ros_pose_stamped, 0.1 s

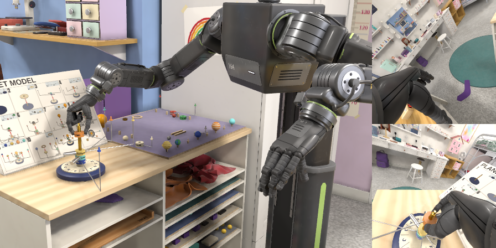R 551 -228 136, 6 32 -94, 98 -19 0, 15, tips 13 20 104, 12 56 105, 6 38 52, -8 36 47, -18 35 43. L 287 471 216, 0 0 -100, -99 -17 0, 81, tips 13 10 103, 18 -89 104, 3 -90 105, -11 -90 102, -24 -88 86. Base. Camera 725 1076 525, -36 -89 -27, -93 37 2
right_pose: {position: {x: 0.5514, y: -0.2280, z: 0.1360}, orientation: {x: -0.759, y: -0.629, z: -0.128, w: 0.107}}
right_gripper: {position: 0.0145}
right_thumb: {thumb_x: 0.0128, thumb_y: 0.0202, thumb_z: 0.1044}
right_index: {index_x: 0.0123, index_y: 0.0564, index_z: 0.1052}
right_middle: {middle_x: 0.0057, middle_y: 0.0383, middle_z: 0.0523}
right_ring: {ring_x: -0.0081, ring_y: 0.0358, ring_z: 0.0469}
right_little: {little_x: -0.0183, little_y: 0.0348, little_z: 0.0427}
left_pose: {position: {x: 0.2871, y: 0.4706, z: 0.2165}, orientation: {x: -0.765, y: 0.643, z: 0.000, w: 0.002}}
left_gripper: {position: 0.0806}
left_thumb: {thumb_x: 0.0127, thumb_y: 0.0103, thumb_z: 0.1033}
left_index: {index_x: 0.0177, index_y: -0.0891, index_z: 0.1042}
left_middle: {middle_x: 0.0033, middle_y: -0.0896, middle_z: 0.1052}
left_ring: {ring_x: -0.0105, ring_y: -0.0901, ring_z: 0.1021}
left_little: {little_x: -0.0237, little_y: -0.0879, little_z: 0.0857}
base: {forward: 0.0000, left: 0.0000, turn_left: 0.000}

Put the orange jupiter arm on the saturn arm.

right_pose: {position: {x: 0.5511, y: -0.2286, z: 0.1129}, orientation: {x: -0.750, y: -0.621, z: -0.176, w: 0.146}}
right_gripper: {position: 0.0004}
right_thumb: {thumb_x: 0.0147, thumb_y: 0.0364, thumb_z: 0.1003}
right_index: {index_x: 0.0154, index_y: 0.0412, index_z: 0.1010}
right_ring: {ring_x: -0.0082, ring_y: 0.0356, ring_z: 0.0467}
right_little: {little_x: -0.0181, little_y: 0.0348, little_z: 0.0426}
left_pose: {position: {x: 0.2870, y: 0.4707, z: 0.2164}, orientation: {x: -0.765, y: 0.643, z: 0.000, w: 0.002}}
base: {forward: 0.0001, left: 0.0000, turn_left: 0.000}
